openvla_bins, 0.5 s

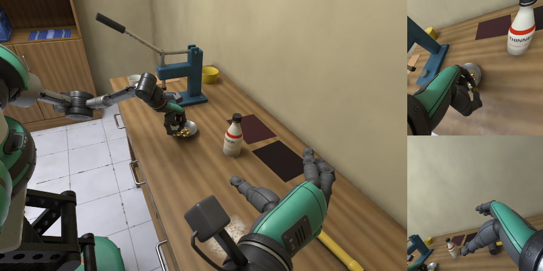R 105 52 370, -4 -35 94, 94 -34 -8, 96, tips 15 -12 123, 21 106 124, 4 106 125, -13 107 122, -28 104 102. L -97 -8 882, 3 90 43, -52 38 -76, 5, tips 18 -32 107, 18 -60 108, 7 -44 67, -10 -41 60, -22 -41 54. Camera 1454, 5 -78 -63

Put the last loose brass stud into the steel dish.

128 128 128 128 128 128 255 128 128 128 128 128 128 128 128 128 128 128 128 128 128 128 125 101 171 132 104 130 6 128 128 128 128 128 128 128 128 128 128 128 128 128 128 128
